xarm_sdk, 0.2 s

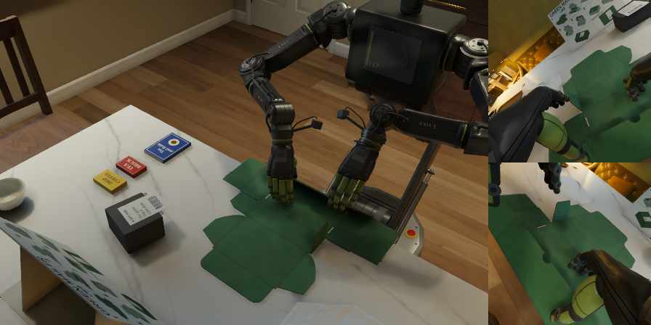R 497 -65 774, -18 14 -97, 89 44 -10, 83, tips 17 -4 124, 21 92 126, 5 95 124, -12 90 121, -28 91 108. L 507 99 860, 13 -3 -99, -99 -3 -13, 96, tips 15 10 124, 21 -104 125, 4 -103 125, -12 -104 122, -28 -102 103. Base. Camera 1386 457 1713, -61 -48 -64, -62 78 1
right.set_servo_cartesian([497.1, -64.7, 774.0, -173.9, -11.8, 115.0])
right.set_gripper_position(734)
right.move_thumb(17.4, -4.5, 123.7)
right.move_index(21.0, 91.6, 125.7)
right.move_middle(4.5, 95.3, 124.1)
right.move_ring(-12.3, 89.9, 121.4)
right.move_little(-27.9, 91.0, 108.1)
left.set_servo_cartesian([506.9, 98.9, 859.9, -172.7, -1.7, -88.4])
left.set_gripper_position(850)
left.move_thumb(15.0, 9.9, 123.7)
left.move_index(21.0, -103.6, 124.9)
left.move_middle(3.8, -103.5, 125.1)
left.move_ring(-12.4, -104.4, 122.0)
left.move_little(-28.1, -102.4, 103.2)
base.move(0.0, 0.0, 0.0)

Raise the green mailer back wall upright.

right.set_servo_cartesian([494.1, -65.9, 760.2, -172.8, -11.8, 114.6])
right.set_gripper_position(596)
right.move_thumb(15.4, 4.0, 124.7)
right.move_index(21.0, 92.0, 125.6)
right.move_middle(3.4, 94.9, 125.0)
right.move_ring(-13.0, 89.8, 121.5)
left.set_servo_cartesian([543.8, 103.0, 861.9, -179.5, -1.2, -92.0])
left.move_thumb(14.8, 10.4, 123.8)
left.move_index(20.9, -103.5, 124.9)
left.move_middle(4.0, -103.8, 125.9)
left.move_ring(-12.4, -104.5, 122.0)
base.move(-0.1, -0.1, 0.0)
